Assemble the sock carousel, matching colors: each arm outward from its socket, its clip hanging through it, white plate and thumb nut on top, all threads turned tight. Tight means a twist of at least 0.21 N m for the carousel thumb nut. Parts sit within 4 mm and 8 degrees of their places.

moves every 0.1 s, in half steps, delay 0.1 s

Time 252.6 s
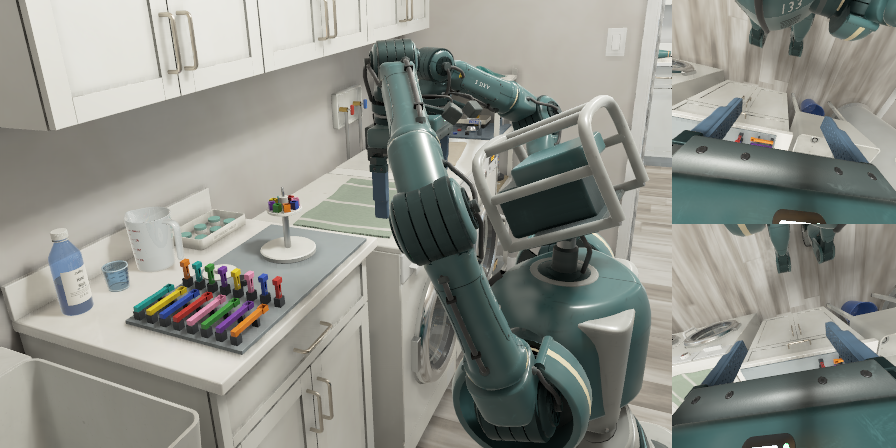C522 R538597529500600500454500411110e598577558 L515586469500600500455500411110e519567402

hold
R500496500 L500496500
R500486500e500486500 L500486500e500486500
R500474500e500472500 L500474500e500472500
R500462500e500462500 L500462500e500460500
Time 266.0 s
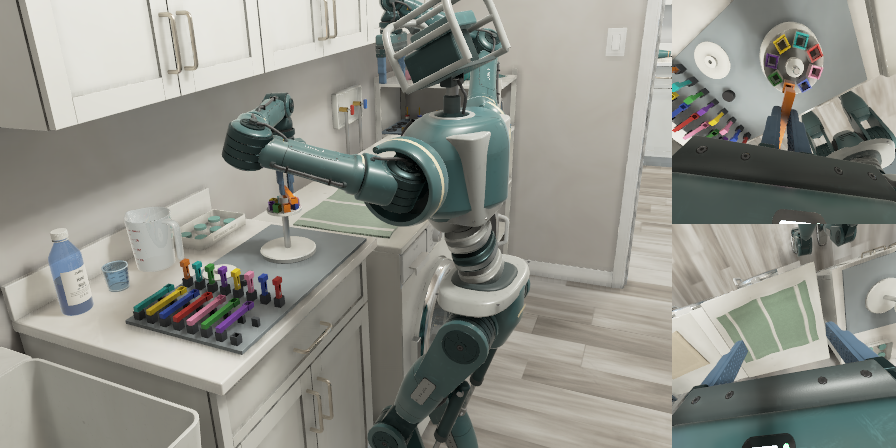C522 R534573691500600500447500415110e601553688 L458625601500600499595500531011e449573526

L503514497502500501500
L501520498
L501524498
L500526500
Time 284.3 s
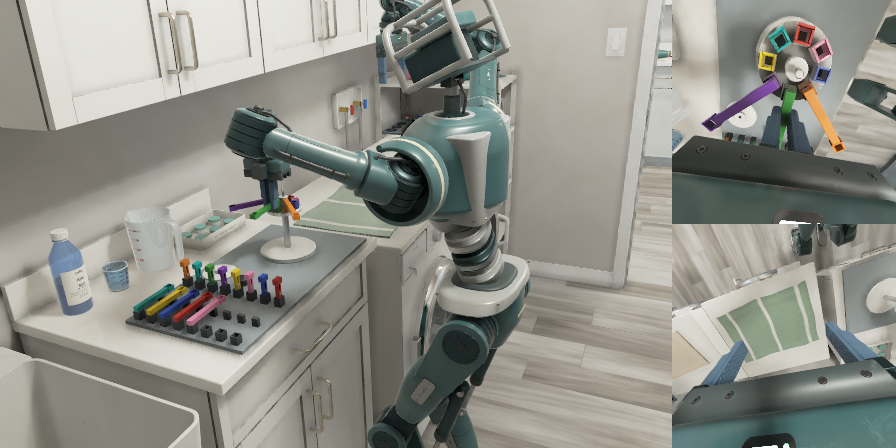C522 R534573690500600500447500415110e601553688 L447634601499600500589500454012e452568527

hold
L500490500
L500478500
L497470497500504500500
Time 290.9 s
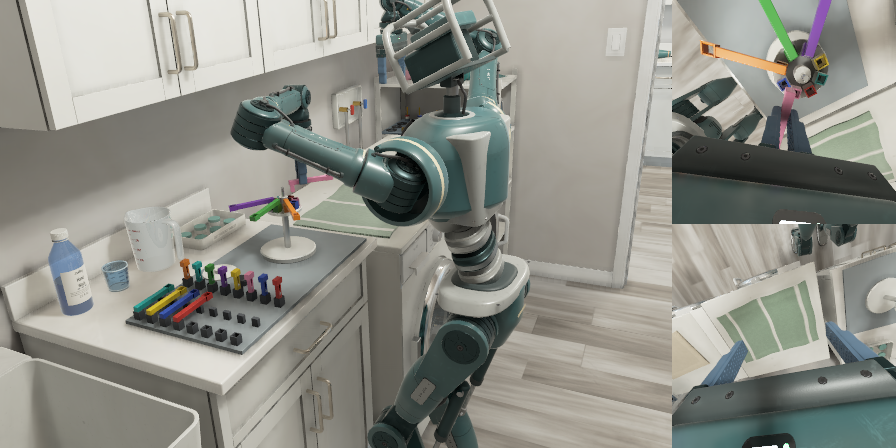C522 R534573691500600500447500415110e601553688 L467623616499600499469501595011e452567541

L500512511
L498514504
hold
L500504500
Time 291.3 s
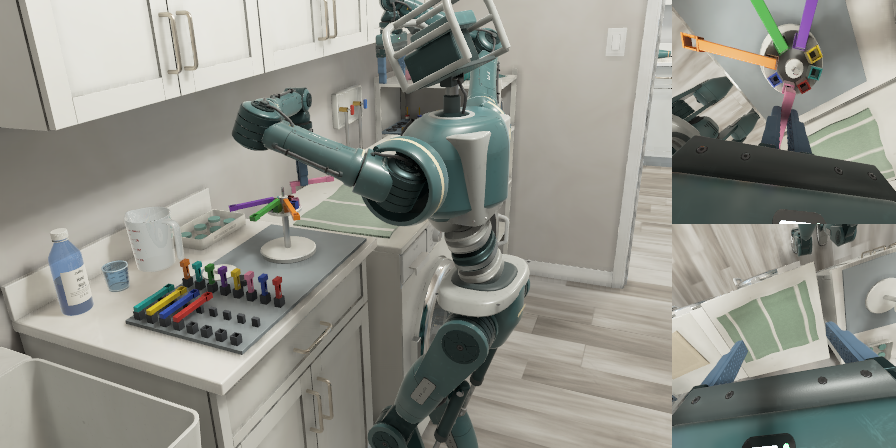C522 R534573690500600500447500415110e601552688 L467625618499600499469500595011e452568545

hold
hold
L502506501501502498500
L505510502
L505518504
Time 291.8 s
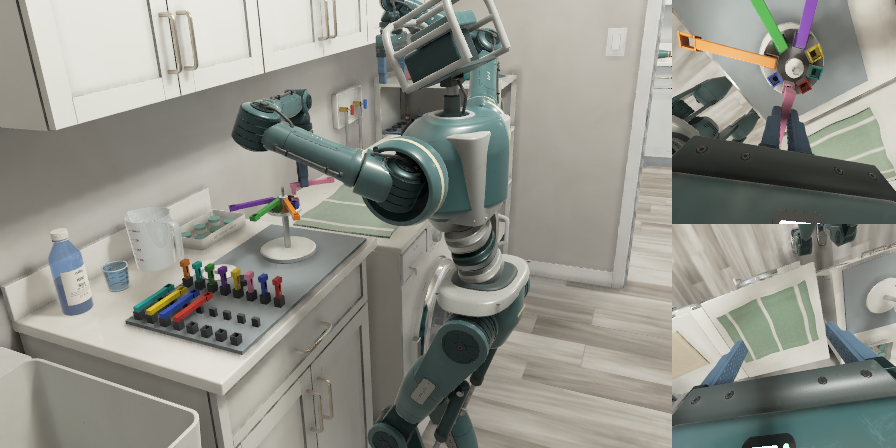C522 R534573690500600500447500415110e601552688 L468626619500600500470500595011e452569545

L501526503
L500532500
L500530500
L500522500
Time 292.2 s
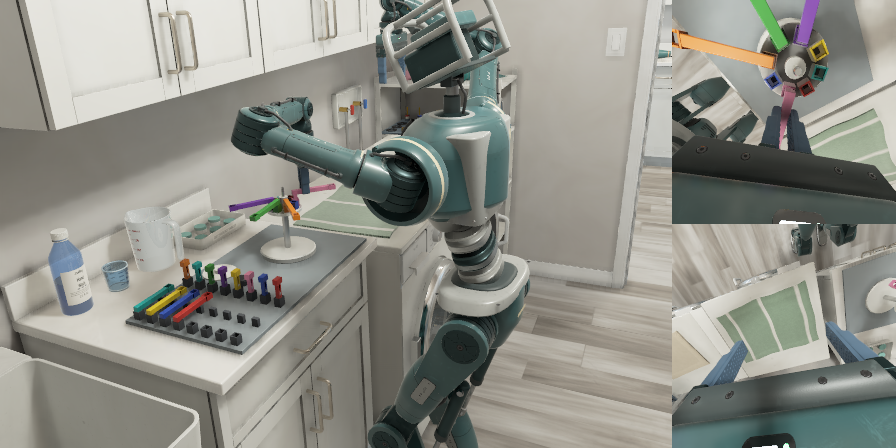C522 R534573690500600500447500415110e601552688 L468632619500600500470500595011e451571546

L500514500
hold
L500506500
hold
hold
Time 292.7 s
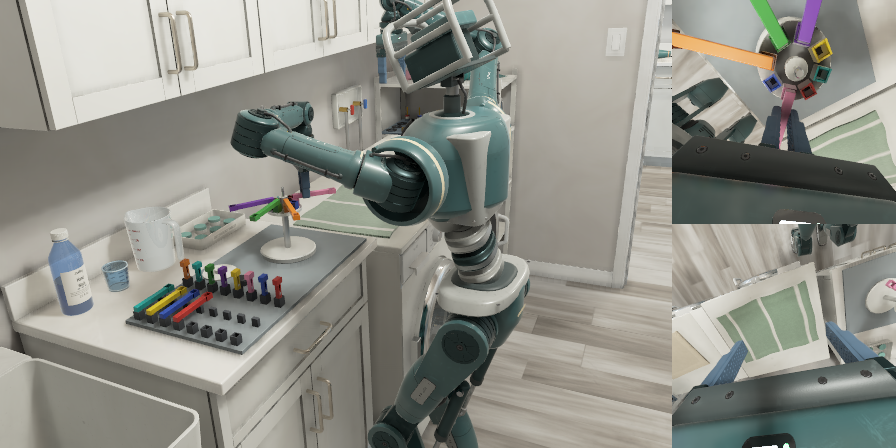C522 R534572690500600500447500415110e601552688 L468634619500600500470500595011e451572546

L500506500499500497515
hold
hold
hold
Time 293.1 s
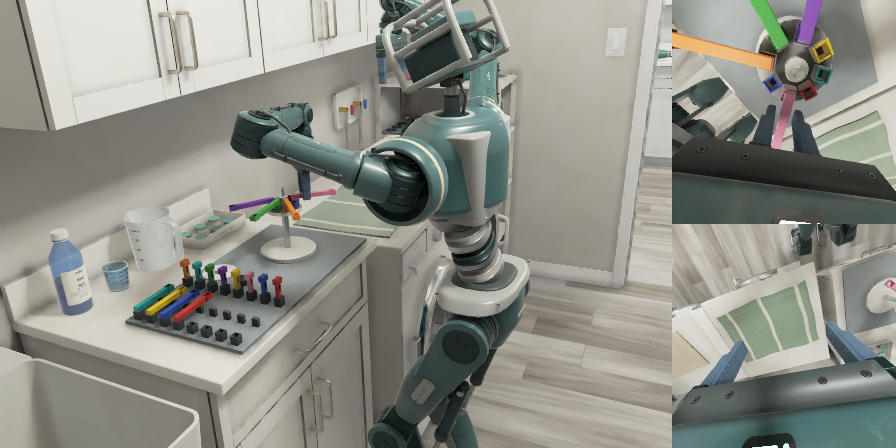C522 R534573691500600500447500415110e601553688 L468635619501600500470501595026e450573546

L500492500
L500480500
L498468495e508478492
L497460486500498500500
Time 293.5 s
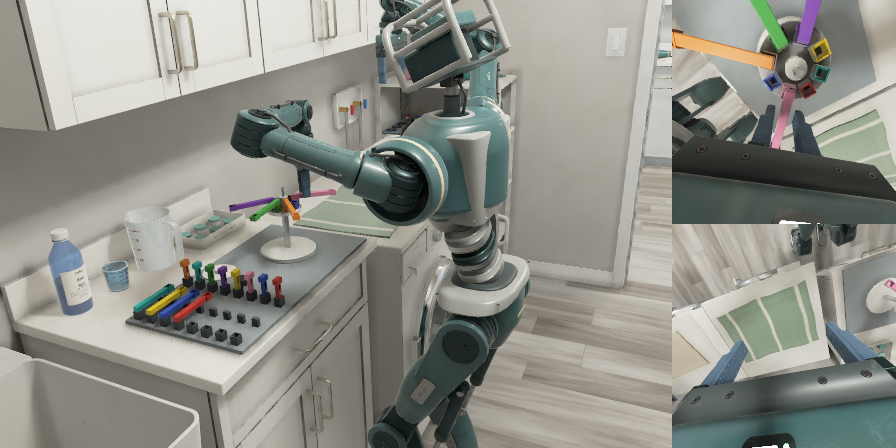C522 R534573691500600500447500415110e601552688 L468632619501600500470501595026e451572546

L491466466500492500500
L481482439500486500500
L466496413500482500500
L451500393500478500500e497512387
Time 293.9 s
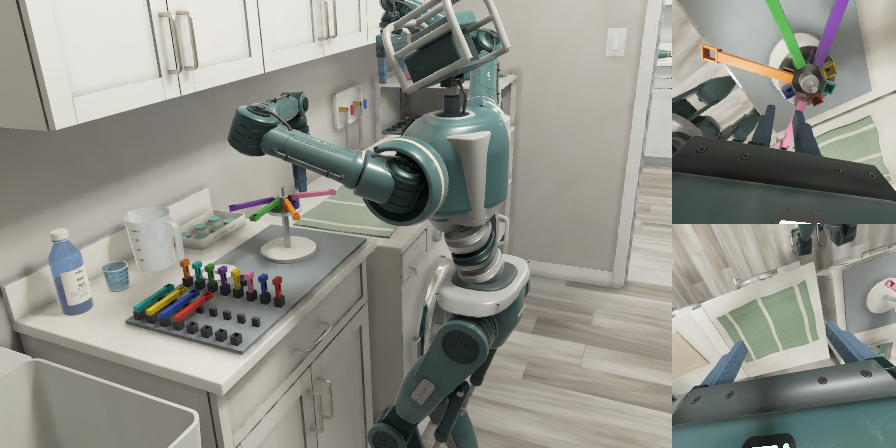C522 R534573691500600500447500415110e601553688 L465626610501600500463500593026e451569538

L440502384500474500500e506516378
L432500385500472500500e513524381
L426500391499472502500e518532390
L418500394497472501500e524532401
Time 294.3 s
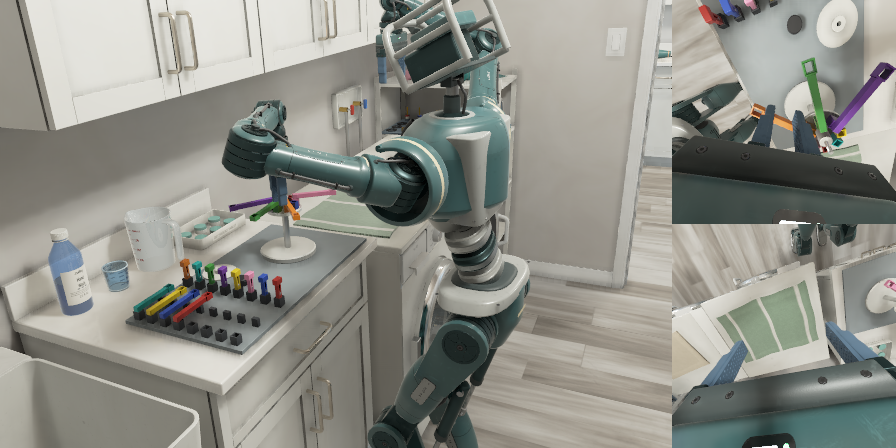C522 R534572690500600500447500415110e601553688 L453626586501600501446500584026e452573513

L412502396498472499500
L409504399500472500500
L406518400499472502500
L406538402497472501500
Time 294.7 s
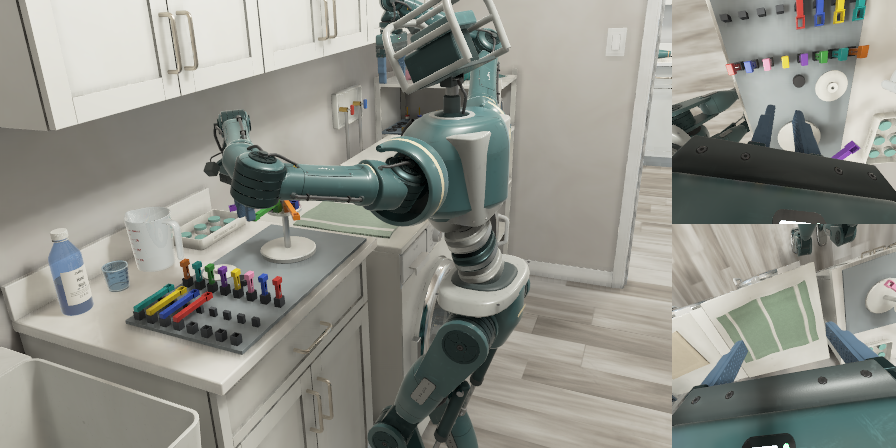C522 R534573690500600500447500415110e601553688 L435627563501600501430500572026e457581494

L405562404498472499500e520536459
L405582404499472502500e520532465
L412594407499474502500e517530472
L422596413499478502500
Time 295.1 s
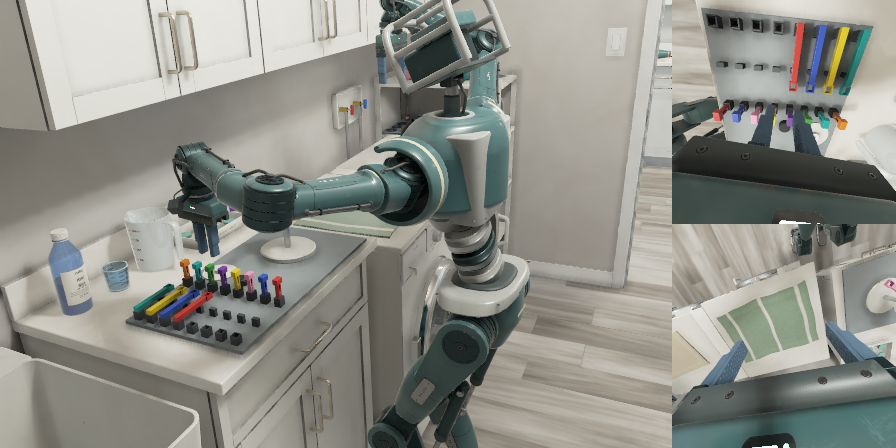C522 R534573691500600500447500415110e601553688 L416641542501600500417500556026e462589484

L438582431499482502500
L460560452499488502500
L478538475499494502500
L491524492
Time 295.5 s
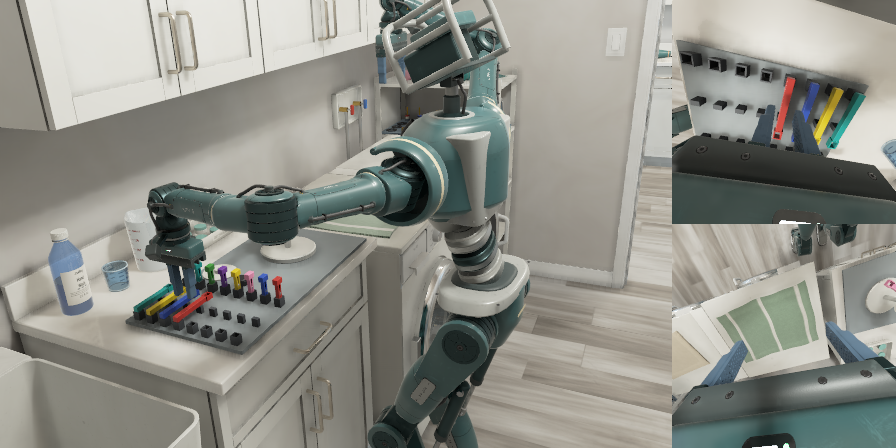C522 R534572690500600500447500415110e601553688 L405656529501600500411500546026e463594482

L496514498499498502500
hold
L500502500500500500500
hold
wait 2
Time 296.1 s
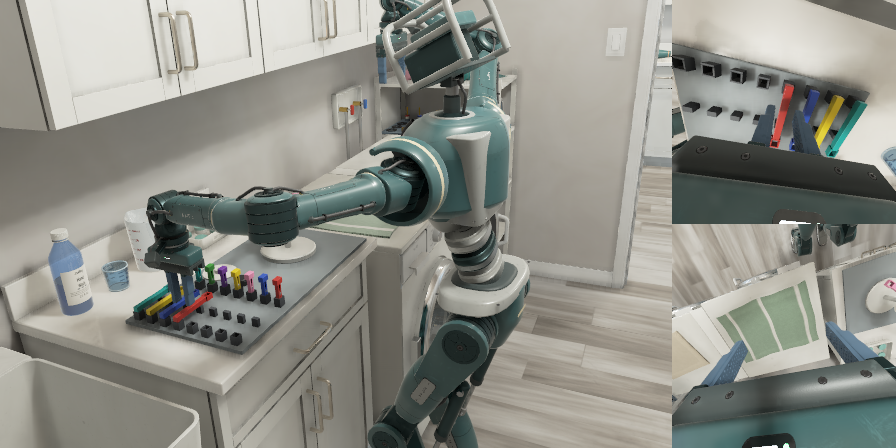C522 R534573690500600500447500415110e601553688 L405659528500600500411500545026e463594482

L499504502
L499510502500502500500
L499524502
L500534500
L500530500
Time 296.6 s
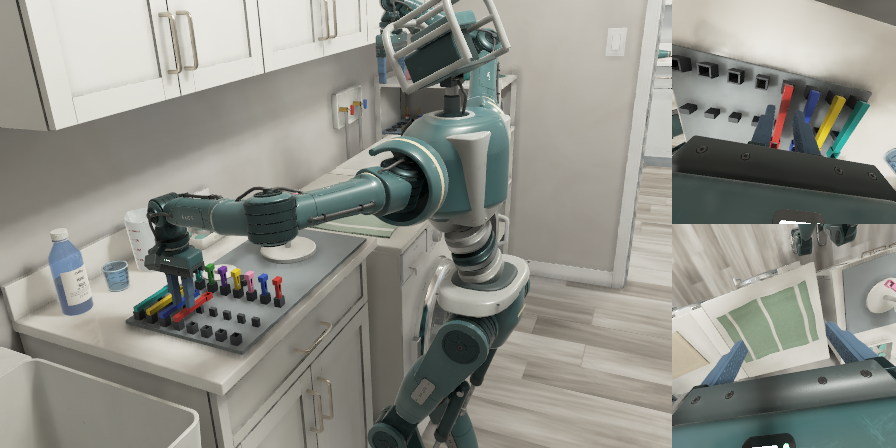C522 R534573690500600500447500415110e601553688 L404661529500600500411500546026e463595482

L500520500500500500474
L500510500
hold
L500500500
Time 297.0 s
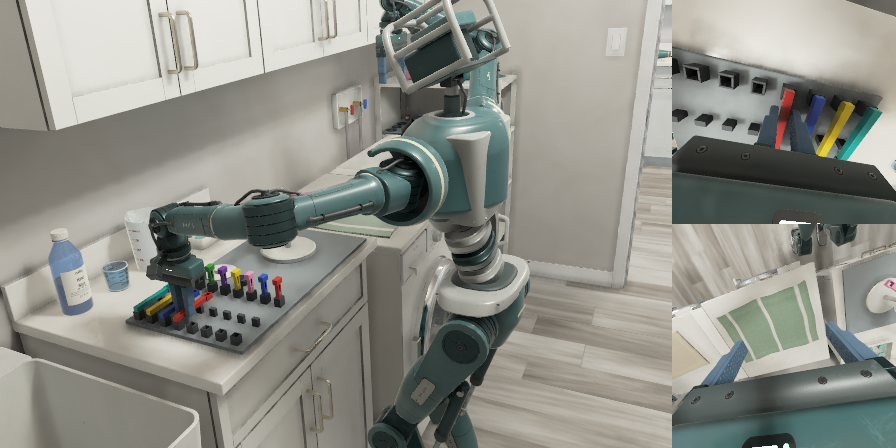C522 R534573690500600500447500415110e601553688 L404666529500600500411500546012e462596483

L500498500
L500490500
L500474500
L501442503
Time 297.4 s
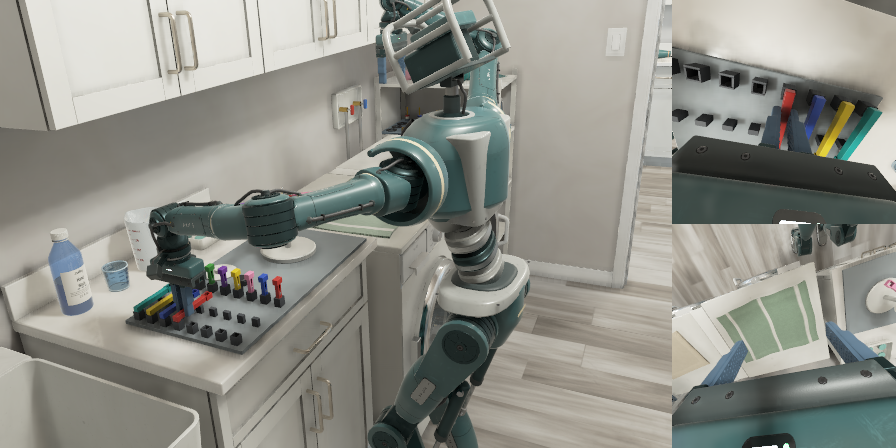C522 R534573690500600500447500415110e601553688 L404665529500600500411500546011e462596483

L507412510e506478496
L518392528
L533384549
L550382574
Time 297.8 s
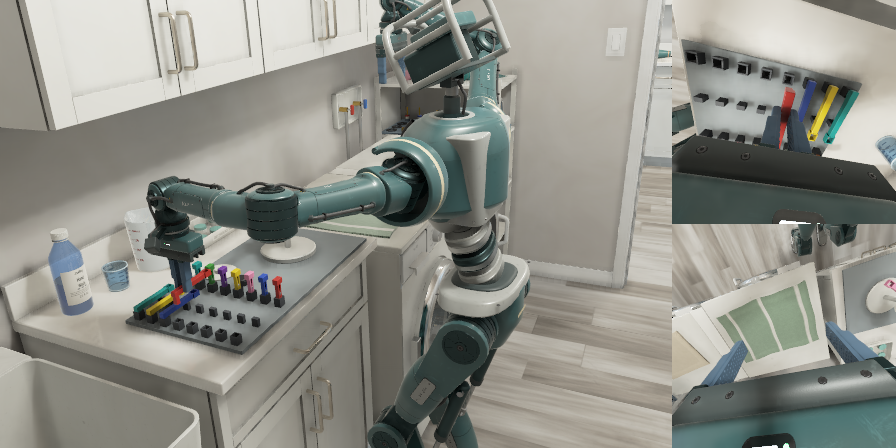C522 R534573690500600500447500415110e601553688 L406649531500600500411500546011e464592482

L566384594
L577394604e482446542
L584408607
L586440608
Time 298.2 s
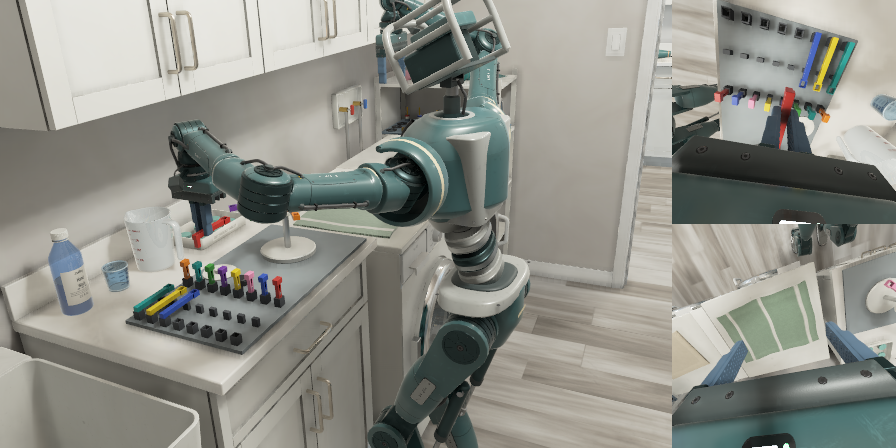C522 R534572690500600500447500415110e601553688 L419625550500600500411500546011e460583488

L585472609
L583492610e478462571
L580500612501500498500e480460581
L576502614e484460591
